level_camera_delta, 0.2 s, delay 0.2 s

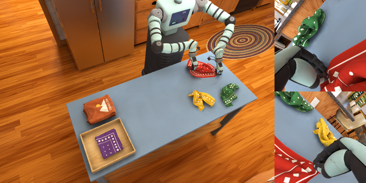R 502 1148 1035, 0 100 1, 28 1 -96, 0, tips 13 39 101, 17 45 104, 4 46 104. L 752 1247 1066, 1 100 -1, -41 2 91, 1, tips 13 -34 102, 18 -47 104, 4 -49 104. Base. Camera 2098, 2 82 57, 100 -3 0

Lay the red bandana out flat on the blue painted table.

R500500500t502510495i500491496m500497499 L500498500500500500499t501487495i499509496m500504498 B500500500
